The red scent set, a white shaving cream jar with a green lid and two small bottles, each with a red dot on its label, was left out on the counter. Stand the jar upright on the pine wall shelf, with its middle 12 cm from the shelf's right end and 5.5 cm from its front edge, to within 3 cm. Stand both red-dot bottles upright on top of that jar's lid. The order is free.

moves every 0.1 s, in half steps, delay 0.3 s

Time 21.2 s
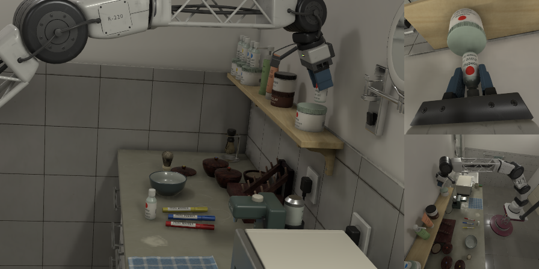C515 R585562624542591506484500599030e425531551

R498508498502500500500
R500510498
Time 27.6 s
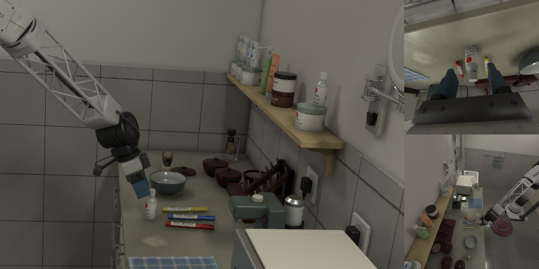C515 R474656643542591507484500599060e371514549

R510518502
R506510501
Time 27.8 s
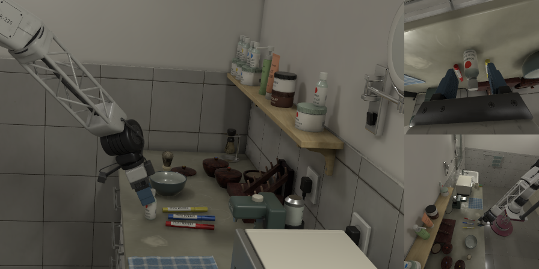C515 R477660643542591507484500599060e374516552

hold
hold
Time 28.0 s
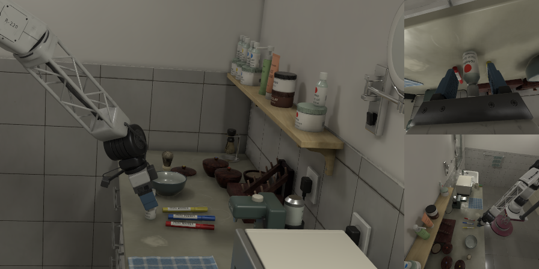C515 R478662644542591507484500599060e375517552

hold
R500500500500500500464
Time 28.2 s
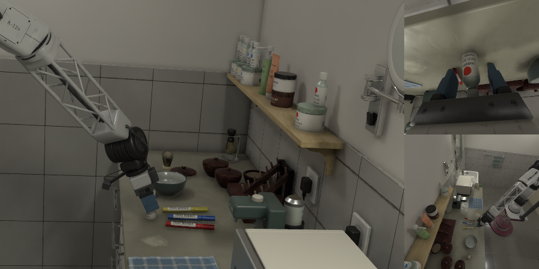C515 R479663644542591507484500599060e376518553

hold
hold
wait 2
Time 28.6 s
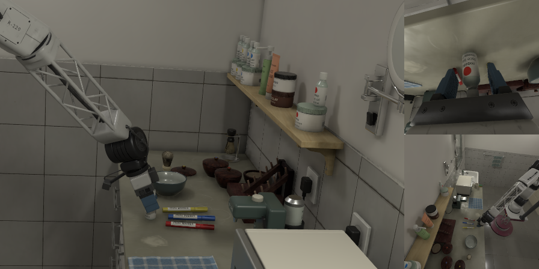C515 R479663644542590507484500599060e376518553

hold
hold
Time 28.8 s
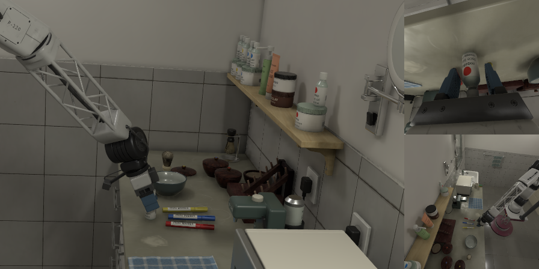C515 R479663644542590507484500599037e376518553

hold
R498492500
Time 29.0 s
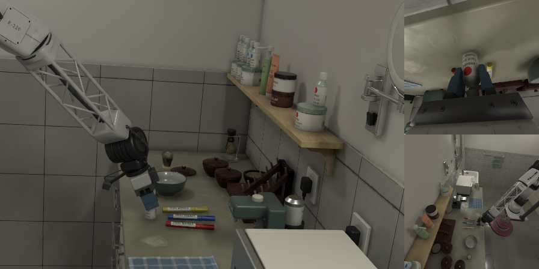C515 R479663644542590507484500599030e376518553

R500480500
R500462502
R500444500
